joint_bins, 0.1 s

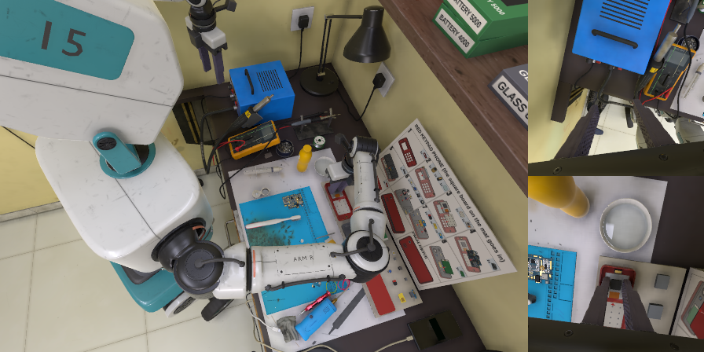R joints 84 39 -96 78 89 -81 -26, 537 -245 27, -3 2 -100, 90 -43 -3, 22. L joints 126 53 -109 106 113 -94 50, 423 259 250, 0 0 -100, 0 -100 0, 60. Torso joints 302. Base. Camera 82 -364 898, 31 33 -89, 75 -66 2

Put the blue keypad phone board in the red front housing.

130 129 129 129 129 126 128 45 128 128 128 128 128 128 128 120 128 128 128 128
